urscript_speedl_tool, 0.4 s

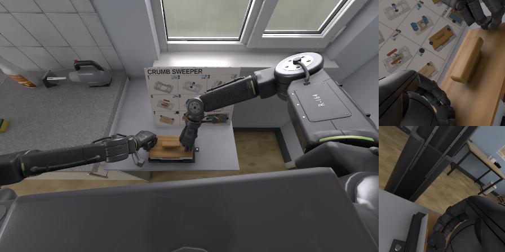R 8 576 206, 1 100 1, -39 1 -92, 21, tips 12 20 104, 20 53 105, 5 54 105, -8 34 55, -18 33 50. L -172 576 208, -1 100 0, -50 -1 -86, 18, tips 14 -24 104, 20 -53 105, 5 -55 105, -8 -34 53, -17 -32 48. Base. Head -5 62. Camera 651, 0 88 47, 100 0 0

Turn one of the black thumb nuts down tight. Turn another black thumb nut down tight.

speedl(in_tool([0.001, -0.003, 0.001, 0.00, 0.00, 1.44]), a=5) # right
rq_move(243) # right
set_thumb([0.000, 0.013, -0.004]) # right
set_index([-0.002, -0.007, -0.001]) # right
set_middle([0.000, -0.009, -0.002]) # right
set_ring([0.000, 0.000, -0.007]) # right
set_little([0.002, 0.002, -0.006]) # right
speedl(in_tool([0.000, 0.001, 0.000, -0.01, -0.01, 1.04]), a=5) # left
rq_move(246) # left
set_thumb([-0.001, -0.002, -0.001]) # left
set_index([-0.001, 0.003, -0.001]) # left
set_middle([0.000, 0.003, -0.002]) # left
set_ring([0.000, 0.000, -0.003]) # left
set_little([0.000, -0.001, -0.005]) # left
set_base([0.000, 0.000, 0.000])
set_head([0.00, 0.00])
